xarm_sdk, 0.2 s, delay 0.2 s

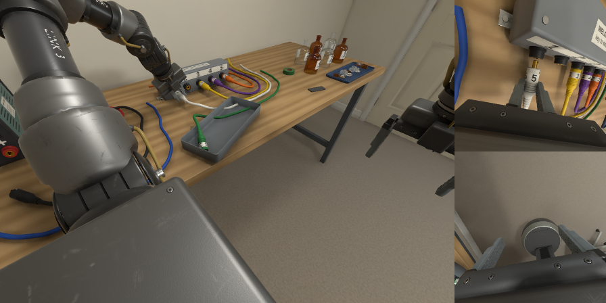R 518 40 951, 0 0 -100, 0 -100 0, 110. L 383 734 861, 42 23 -88, 91 -2 43, 24. Camera 101 65 1227, 44 57 -70, 79 -62 0
right.set_servo_cartesian([518.2, 40.3, 951.5, 179.9, 0.0, 0.0])
right.set_gripper_position(850)
left.set_servo_cartesian([383.1, 734.1, 860.8, 154.2, -12.4, 94.9])
left.set_gripper_position(183)

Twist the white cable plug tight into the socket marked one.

right.set_servo_cartesian([518.1, 40.1, 951.3, 180.0, 0.0, 0.1])
left.set_servo_cartesian([380.3, 734.5, 861.0, 154.1, -12.3, 94.7])
left.set_gripper_position(0)
